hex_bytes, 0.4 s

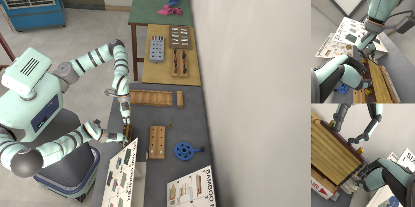R -118 949 494, 31 95 5, 95 -31 -6, 5, tips 14 28 104, 19 46 105, 5 46 105. L -114 890 594, -2 100 5, -31 -5 95, 22, tips 13 -22 105, 18 -58 106, 4 -57 105. Base. Camera 1063, 4 78 62, 100 -5 0

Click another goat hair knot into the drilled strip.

800800800800800800DF97E471983A81B8A182E81285F81F8007FA801800800800A6080080080080281B7FE8008008008017FE7FD
